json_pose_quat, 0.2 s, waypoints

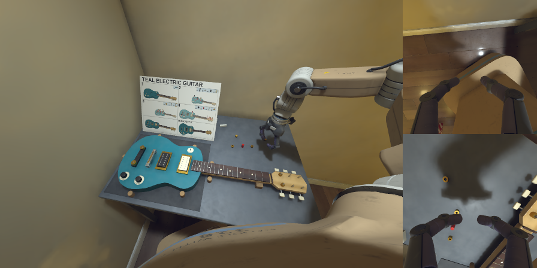R 358 -450 835, 0 0 -100, -99 12 0, 25, tips 0 -21 130, 0 20 130. L 50 330 431, 0 0 -100, 84 -54 0, 40, tips 0 28 146, 0 -28 147. Base. Head -20 49. Camera 95 -28 1347, 62 -23 -75, -34 -94 0
{"right": {"position": [0.358, -0.450, 0.835], "rotation": [0.000, -0.664, 0.748, 0.003], "gripper": 0.025, "thumb": [0.000, -0.021, 0.130], "index": [0.000, 0.020, 0.130]}, "left": {"position": [0.050, 0.330, 0.431], "rotation": [0.001, 0.878, 0.479, 0.000], "gripper": 0.040, "thumb": [0.000, 0.028, 0.146], "index": [0.000, -0.028, 0.147]}, "base": [0.000, 0.000, 0.000], "head": [-0.351, 0.849]}

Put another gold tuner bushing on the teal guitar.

{"right": {"position": [0.375, -0.474, 0.833], "rotation": [0.001, -0.613, 0.790, 0.001]}, "left": {"rotation": [0.001, 0.878, 0.479, 0.001], "index": [0.000, -0.028, 0.146]}}
